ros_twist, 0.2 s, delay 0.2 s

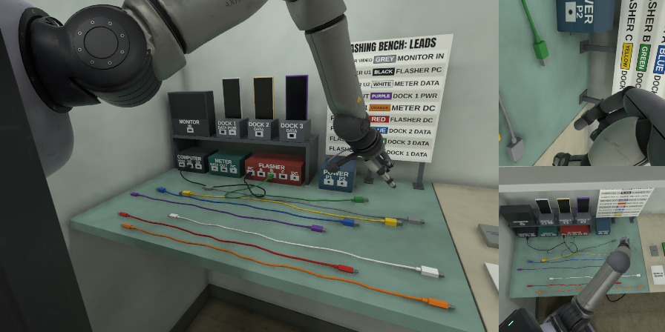R 219 -677 102, -31 -55 -78, 91 -42 -6, 18, tips 12 18 104, 13 61 105, 6 37 62, -8 34 55. Base. Camera -330 -268 362, 94 -13 -33, -16 -99 -5

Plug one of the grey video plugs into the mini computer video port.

twist: {linear: {x: -0.001, y: -0.006, z: 0.003}, angular: {x: -0.02, y: -0.01, z: -0.02}}
gripper: {position: 0.019}
thumb: {thumb_x: 0.000, thumb_y: 0.000, thumb_z: 0.000}
index: {index_x: 0.000, index_y: 0.000, index_z: 0.000}
middle: {middle_x: 0.000, middle_y: 0.000, middle_z: 0.000}
ring: {ring_x: 0.000, ring_y: 0.000, ring_z: 0.000}
cmd_vel: {linear: {x: 0.000, y: 0.000}, angular: {z: 0.00}}
